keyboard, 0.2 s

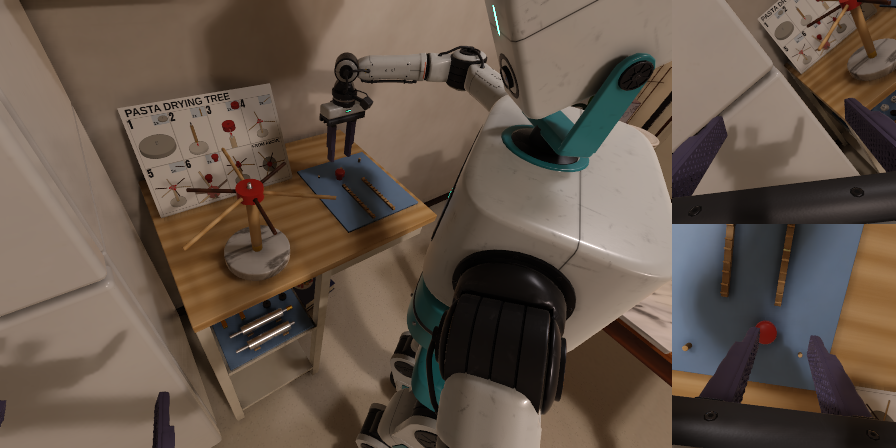R 63 593 880, 2 100 -5, -82 -1 -57, 52. L -221 399 96, -38 33 87, 88 43 21, 128. Base. Camera 716, 6 72 69, 100 -9 0

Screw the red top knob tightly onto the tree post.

R> d11 f29 w16 i2 q4 j1
